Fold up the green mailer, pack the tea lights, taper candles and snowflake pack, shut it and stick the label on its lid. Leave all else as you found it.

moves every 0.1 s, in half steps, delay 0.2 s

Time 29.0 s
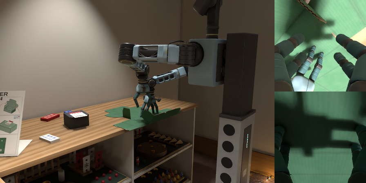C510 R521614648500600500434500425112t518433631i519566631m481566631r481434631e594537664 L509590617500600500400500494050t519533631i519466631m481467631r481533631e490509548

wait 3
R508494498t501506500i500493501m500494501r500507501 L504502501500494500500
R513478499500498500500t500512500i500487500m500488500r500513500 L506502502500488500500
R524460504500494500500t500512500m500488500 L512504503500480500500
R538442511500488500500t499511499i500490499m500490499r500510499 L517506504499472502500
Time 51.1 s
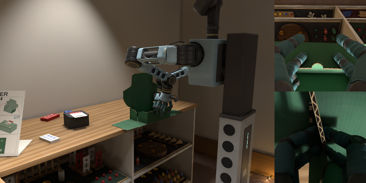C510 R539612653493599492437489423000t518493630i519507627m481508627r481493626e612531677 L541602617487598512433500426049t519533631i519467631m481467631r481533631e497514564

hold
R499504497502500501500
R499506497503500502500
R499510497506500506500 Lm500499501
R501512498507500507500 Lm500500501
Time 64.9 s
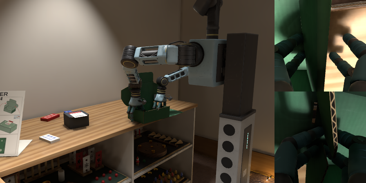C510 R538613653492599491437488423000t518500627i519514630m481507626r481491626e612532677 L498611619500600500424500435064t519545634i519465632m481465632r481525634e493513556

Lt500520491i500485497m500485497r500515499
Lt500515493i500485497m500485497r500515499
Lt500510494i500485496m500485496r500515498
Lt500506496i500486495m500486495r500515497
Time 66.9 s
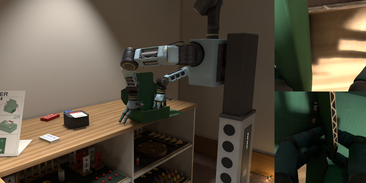C510 R539613653492599491437488423000t518500627i519514630m481507626r481491626e612532677 L494615616500600501424500435112t519588618i519412618m481411617r481591616e492515553

Lm500501501
Lm500499499
Li500501500m500497498
hold
L497518493
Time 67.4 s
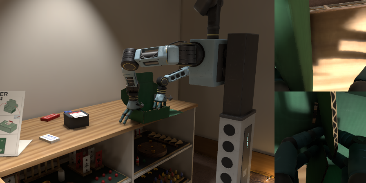C510 R539613653492599491437488423000t518500627i519514630m481507626r481491626e612532677 L494616616500600501424500435112t519588618i519409616m481412618r481591616e492516554

L497522493
L497524493
L497526493
L496526492
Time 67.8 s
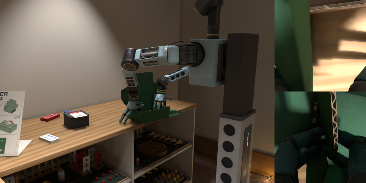C510 R539613653492599491437488423000t518500627i519514630m481507626r481491626e612532677 L494616616500600501424500435112t519588618i519413618m481410616r481591616e492516554

L496526492m500501501
L494526491i500496497m500502501
L494526491m500503502
Li500496497m500503501
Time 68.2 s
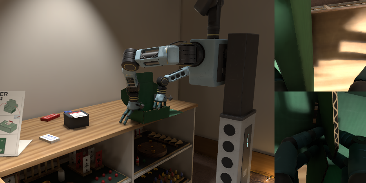C510 R539613653492599491437488423000t518500627i519514630m481507626r481491626e612532677 L495617617500600501424500435112t519588618i519413618m481410617r481591616e492517554

Li500496497
Li500496497m500501501
hold
hold
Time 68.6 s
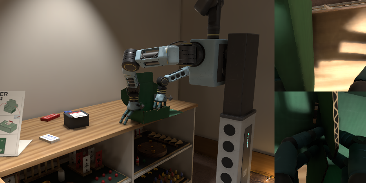C510 R539613653492599491437488423000t518500627i519514630m481507626r481491626e612532677 L495617617500600501424500435112t519588618i519411617m481412618r481591616e493517554

L493522488
L497502498500500500500
L499504494498500499500
L502504494i500504503m500499499
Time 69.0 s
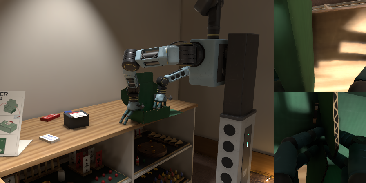C510 R539613653492599491437488423000t518500627i519514630m481507626r481491626e612532677 L495617617499600501424500435112t519588618i519408615m481411617r481591616e493517555

R499506497 L507498497499498497500m500498499
L512488500i500504503m500498498
L514478504i500504503
L514472507i500503502
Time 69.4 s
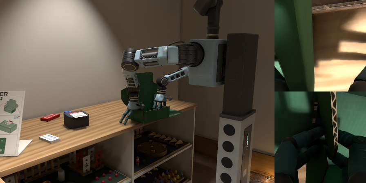C510 R538613653492599491437488423000t518500627i519514630m481507626r481491626e612532677 L495617617499600500424499435112t519588618i519410616m481411617r481591616e493517554

L513472509i500502501m500499500
L513478506i500501500m500499499
Li500499499
L504494501i500498499
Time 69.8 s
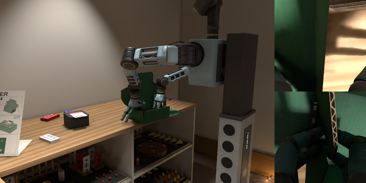C510 R538613653492599491437488423000t518500627i519514630m481507626r481491626e612532677 L497613618500600500425500434112t519588618i519413618m481411617r481591616e492514554

Li500497498
hold
R501500498500500500500
hold
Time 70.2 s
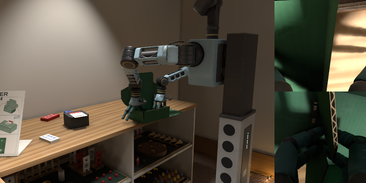C510 R538613653492599491437488423000t518500627i519514630m481507626r481491626e612532677 L498611618500600500425500434112t519588618i519412617m481412617r481591616e492514554

hold
Lm500498499
Lm500497498
Lm500496498
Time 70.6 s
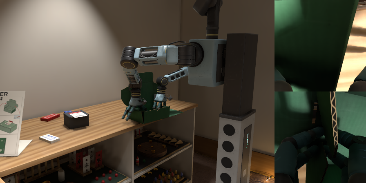C510 R538613653492599491437488423000t518500627i519514630m481507627r481490627e612532677 L498611618500600500425500434112t519588618i519412617m481411617r481591616e492514554

R498508499 L505498503m500498499
R497510498 L506496506m500501501
Lm500500499
Lt500501500i500499499m500500499
Lt500502498i500496497m500500499r500501499
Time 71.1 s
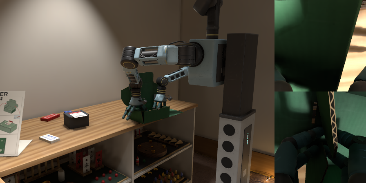C510 R538613653492599491437488423000t518500627i519514630m481507627r481490626e612532677 L499610619500600500425500434112t519588618i519412617m481408615r481591616e492513555

R498508499499500497500 Lt500503498i500497498m500499500
Lm500498499
Li500498499
Lt500501499
Lt500493506i500509508m500508506r500492507
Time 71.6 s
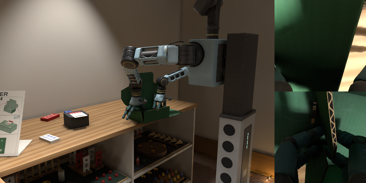C510 R538613653492599491437489423000t518500627i519514630m481507626r481491626e611532677 L499610619500600500425500434112t519591616i519409616m481408615r481591616e493514555

Lt500482512i500513510m500513510r500487510
Lt500482512i500512509m500513510r500487510
Lt500483509i500496497m500514509r500486509
Lt500473510m500499499r500486508
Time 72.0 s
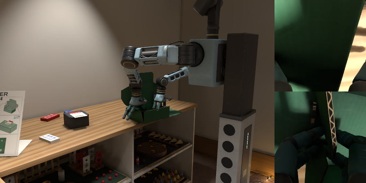C510 R538613653493599492437489423000t518500627i519514630m481506626r481490626e611532677 L499610619500600500425500434112t519584622i519414620m481413620r481586620e493514555

Lt500476507i500502501m500506503r500485507
Lt500480504i500509506m500507503r500485506
Lt500486501i500507505r500487505
Lt500488499i500514508r500489503
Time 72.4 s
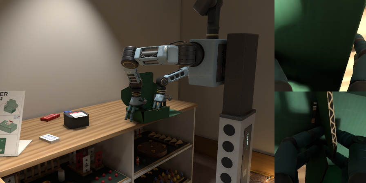C510 R538613653493599491437489423000t518500627i519514630m481506626r481490626e611532677 L499610619500600500425500434112t519555635i519412619m481420624r481569631e493514555

Lt500490498i500514508r500491502
Lt500490497i500514507
Lt500490497i500515507r500494501
Lt500492497i500515506m500501501r500494500
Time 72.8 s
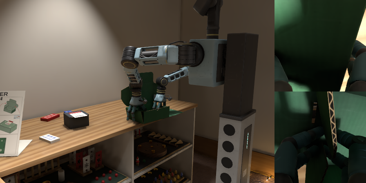C510 R538613653492599491437489423000t518500627i519514630m481506626r481490626e611532677 L499610620500600500425500434097t519538635i519424627m481426627r481555635e493514555

Li500515505r500494500
Li500515505r500495500
Li500515504r500494500
L498504496t500495500i500497498m500511502r500511495
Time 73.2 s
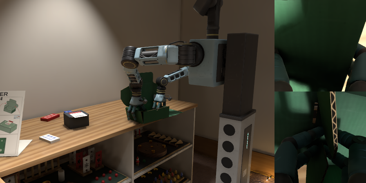C510 R538613653492599491437488423000t518500627i519514630m481507626r481491626e611532676 L499610620500600500425500434078t519528631i519433631m481428628r481549636e493514555

Lt500500501i500495498m500511503r500512495
L499506497t500501500m500509502r500509496
Lr500501498
Lm500501500r500497499
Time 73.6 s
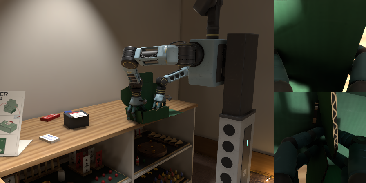C510 R538613653493599491437489423000t518500627i519514630m481507626r481491626e611532676 L499610619500600500425500434074t519526631i519436631m481435630r481553633e493514555

Lr500496500
Lr500495500
Lr500495500
Lr500495500
Lr500495500
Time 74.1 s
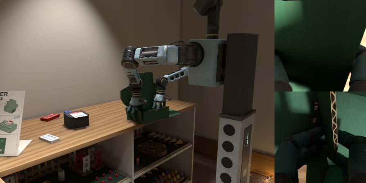C510 R538613653493599491437489423000t518500627i519514630m481507626r481491626e611532676 L499611620500600500425501434078t519527631i519433631m481438631r481552631e493514555

Lr500495500
Lr500495500
Lr500495500
Lr500495500
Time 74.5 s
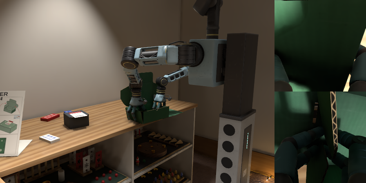C510 R538613653493599491437489423000t518500627i519514630m481507626r481491626e611532676 L499611620500600500425501434078t519528631i519433631m481438631r481547631e493514555

Lr500495500
Lr500495500
Lr500495500
Lr500495500
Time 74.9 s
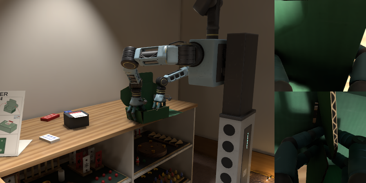C510 R538613653493599491437489423000t518500627i519514630m481507626r481491626e611532676 L499611620500600500425501434078t519528631i519433631m481438631r481540631e493514555

Lr500495500
Lr500495500
Lr500495500
L498502499501500498500r500495500
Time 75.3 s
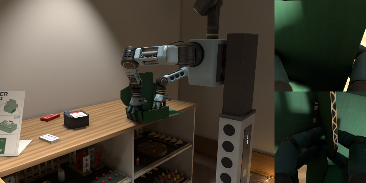C510 R538613653493599491437489423000t518500627i519514630m481507626r481491626e611532676 L499611620500600500425501434078t519528631i519433631m481438631r481535631e493514555

L499502497506500494500r500495500
L498500496510500488500r500495500
L496500495515500484500r500495500
L494498494518500480500r500495500
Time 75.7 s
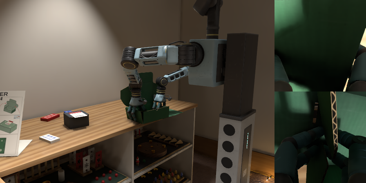C510 R538613653493599491437489423000t518500627i519514630m481507626r481491626e611532676 L499611620501600501425501434078t519528631i519433631m481438631r481530631e492514555

L493498493519500479500r500495500
L493498493519500479500t500496499i500509503m500509502r500494498
L493500493519500479500t500486496i500526506m500526504r500479493
L494500494515500484500t500477492i500543506m500542502r500466484
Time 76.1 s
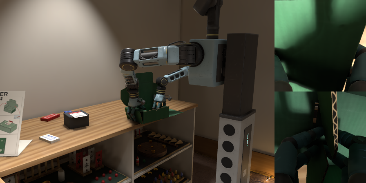C510 R538613653492599491437488423000t518500627i519514630m481507626r481491626e611532676 L499611620510599509426514435079t519528631i519432630m481437630r481526631e490516548

L496500495508500491500t500475490i500545504m500543500r500461480
L499502497499500502500t500475490i500536502m500534499
L500502500492500509500i500529501m500527499r500462481
L502504501487500516500t500475491m500522500e508484534
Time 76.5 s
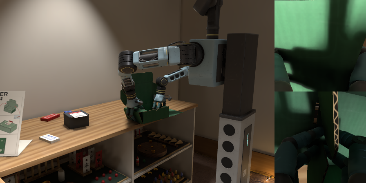C510 R538613653492599491437488423000t518500627i519514630m481507627r481491626e611532676 L499610619520596518427526436059t519526630i519450634m481456633r481525631e489518543

L503504502484500521500t500476491i500523501
L505506503481500526500
L507508504480500527500
L507510504481500526500i500528500m500525498
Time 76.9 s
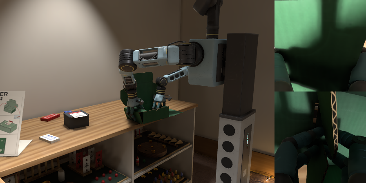C510 R537613653493599492437489423000t518500627i519515630m481507627r481491626e611532676 L498610619513598511426517435051t519524630i519456634m481461632r481523631e490516547

hold
hold
hold
hold
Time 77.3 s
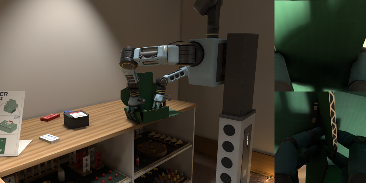C510 R538613653493599492437489423000t518500627i519515630m481507627r481491626e611532676 L498609619505600505425507434047t519523630i519460634m481466632r481522631e491514551

Lt500513500i500490500m500486500r500504500
L508514503488500511500t500526501i500492500m500490500r500515501
Lt500526501i500486498m500485499r500515501
Lt500525498i500485496m500485498r500515500
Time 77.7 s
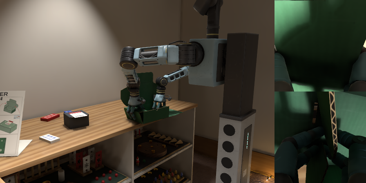C510 R538613653493599492437489423000t518500627i519515630m481507627r481491626e611532676 L498609619504600505425506434057t519528630i519455634m481461632r481525631e491514552

Lt500526494i500485496m500485498r500515499
Lt500525492i500485495m500485496r500515498
Lt500519493i500486495m500485496r500515498
Lt500513495i500492498m500488497r500515497
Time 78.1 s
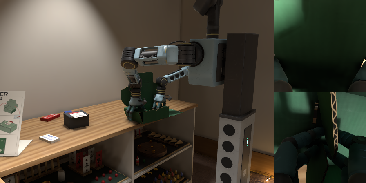C510 R538613653493599491437489423000t518500627i519515630m481507627r481491626e611532676 L498611619501600501425501434109t519564628i519438630m481444630r481546631e492514554

Lt500508497r500515496
Lt500507498i500497500m500494499r500514495
Lt500507497m500494499r500512496
Lt500507496i500497500m500495499r500509497
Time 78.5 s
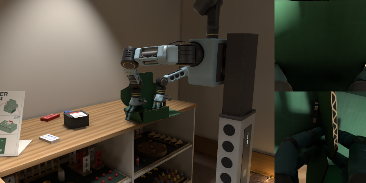C510 R538613653493599491437489423000t518500627i519515630m481507627r481491626e611532676 L499611619500600500425500434112t519581621i519428627m481431626r481564627e493514555

Lt500509494i500496499m500494498
L498500499t500509493i500494497m500494497r500504499
L493502493t500508492i500491494m500494497
L484506485t500504496i500489492m500495498r500503500
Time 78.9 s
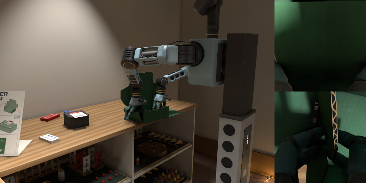C510 R538613653493599491437489423000t518500627i519515630m481507627r481491626e611532676 L499611619500600500425500434112t519592615i519423626m481424625r481575624e493514555

L478510478t500498501i500490493m500496498r500503499
L477514477t500495504i500497498m500496498r500504499
L484514485t500495505i500502502m500496498r500504498
L491510492i500505504r500504498
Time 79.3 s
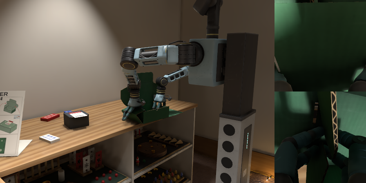C510 R538613653493599491437489423000t518500627i519515630m481507627r481491626e611532676 L496612617500600500425500434112t519594613i519412619m481419622r481578623e492514553

Li500505504m500497499r500504498
Li500505504m500497498r500504498
R500500500500500500500 L500500500i500504503m500496497r500504498
Li500502501m500494495r500504497
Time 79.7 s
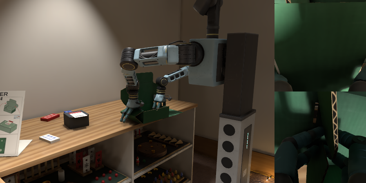C510 R538613653493599491437489423000t518500627i519515630m481507627r481491626e611532676 L494613615500600500425500434112t519591616i519416622m481414620r481583621e491515552

Li500497498r500504497
Li500494495m500496496r500504497
Li500492494
Li500491493m500499500r500502499
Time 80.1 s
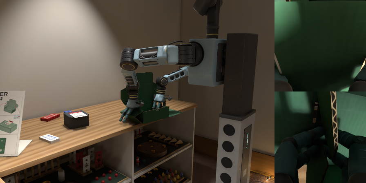C510 R538613653492599491437489423000t518500627i519515630m481507627r481491626e611532676 L494613615500600500425500434112t519591616i519417623m481409615r481588618e491515552

Li500495496m500500501r500502499
L501502498i500497497
R502506501 L499508497i500499499m500502501
R502508501 L499514497m500499499
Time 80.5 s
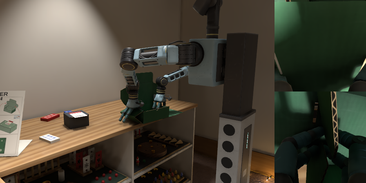C510 R538613653492599491437489423000t518500627i519515630m481507627r481491626e611532677 L494613615500600500425500434112t519591616i519409616m481407615r481591616e491515552

L499518497i500502502m500498497
L501522498i500505504m500500499
L499522497t500499500i500505504
Lt500498501i500505504
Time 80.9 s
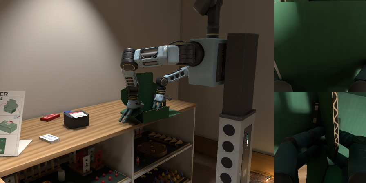C510 R538613653492599491437488423000t518500627i519515630m481507627r481491626e611532676 L494615615500600500425500434112t519591616i519409617m481407614r481592616e492516552

Lt500495503i500505504m500500501r500501499
L501516496i500505504m500504504
R502506501 Lt500500499
hold
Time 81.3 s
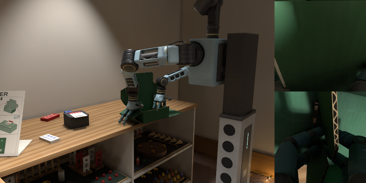C510 R538613653492599491437488423000t518500627i519515630m481507627r481491626e611532676 L494616615500600500425500434112t519589617i519414620m481410616r481593614e492517552

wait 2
L503508499
L503514499
L503520499
L503522499t500505497i500496496m500496496r500497503
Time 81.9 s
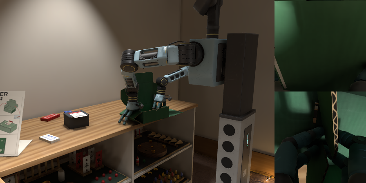C510 R538613653492599491437488423000t518500627i519515630m481507627r481491626e611532676 L494617615501600501425501434112t519586619i519414620m481413619r481594613e492518552

L503524499t500504499i500494495m500493494r500493506
L504524501t500501500i500495495m500492493r500492507
L506520502t500500501i500500501m500494494r500491507
L508520503i500506505m500498497r500490507
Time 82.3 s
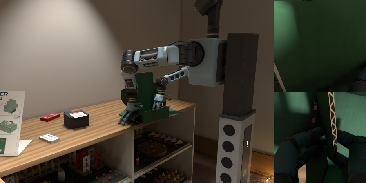C510 R538613653492599492437489423000t518500627i519515630m481507627r481491626e611532676 L493618615501600501425502434112t519593615i519408615m481407614r481593614e492519552

L508522503t500496504i500508507m500501501r500490508
L508522503t500492507m500504504
hold
hold
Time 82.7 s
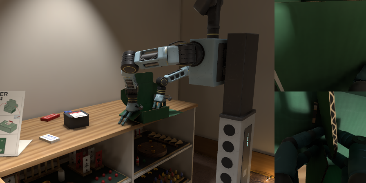C510 R538613653492599492437489423000t518500627i519515630m481507627r481491626e611532676 L493618615500600501425501434112t519595613i519406613m481404612r481592615e492519552

L503502502498500499500t500473517i500527517m500529519r500474516
L508502503i500540518
L508494503
L507490500497500501500
